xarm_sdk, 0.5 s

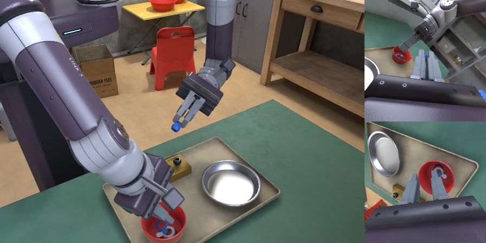R 567 56 74, 7 43 -90, 39 -84 -37, 27. L 460 169 174, 46 -88 -8, -77 -45 46, 8. Camera 860 -134 531, -64 49 -59, 61 80 0
right.set_servo_cartesian([567.3, 56.2, 73.5, -157.4, -13.4, 19.5])
right.set_gripper_position(248)
left.set_servo_cartesian([460.0, 168.8, 174.0, 100.5, -62.4, 18.4])
left.set_gripper_position(73)

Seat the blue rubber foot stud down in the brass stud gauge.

right.set_servo_cartesian([514.3, 72.1, 136.7, -126.1, -9.8, 8.4])
left.set_servo_cartesian([459.4, 170.7, 168.7, 90.9, -33.6, 32.2])
left.set_gripper_position(0)
